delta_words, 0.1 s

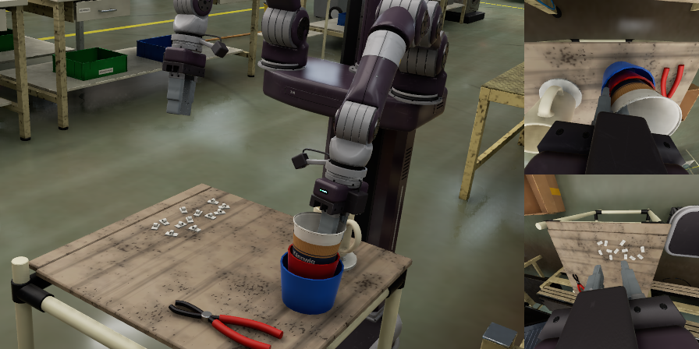R -144 420 1345, -7 95 -29, 41 29 86, 34. L 156 550 1020, -12 98 -13, -70 -17 -70, 9. Camera 1407, 3 38 92, 100 -8 0

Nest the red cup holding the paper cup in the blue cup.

R right 0 L down 5 tipaway 0 close 3
